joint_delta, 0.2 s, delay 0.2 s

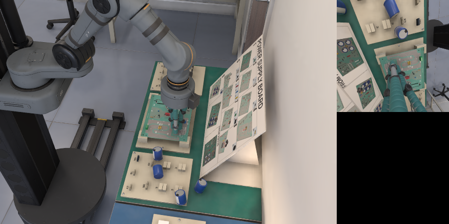R joints -10 27 29 103 -15 57 28, 562 -79 857, -1 1 -100, -87 -49 0, 10. Torso joints 670. Base. Camera 655 -861 1775, -10 67 -73, 99 15 0

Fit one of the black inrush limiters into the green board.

R480488481495492528523500 B500500500
